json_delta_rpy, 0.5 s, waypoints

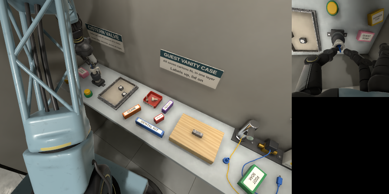R 622 467 170, 15 8 -99, 16 98 11, 18, tips 0 -22 176, 30 117 163, 0 20 178, -30 117 163. Camera 102 -169 745, 55 29 -78, 41 -91 -5

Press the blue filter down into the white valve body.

{"arm": {"position": {"x": 5.3, "y": 15.6, "z": 20.2}, "rotation": {"roll": -8.7, "pitch": 1.0, "yaw": 0.0}, "thumb": {"thumb_x": 0.0, "thumb_y": 0.3, "thumb_z": 0.2}, "index": {"index_x": 0.0, "index_y": 8.0, "index_z": -6.7}, "middle": {"middle_x": 0.0, "middle_y": 0.5, "middle_z": 0.0}, "ring": {"ring_x": 0.0, "ring_y": 7.8, "ring_z": -5.9}}}
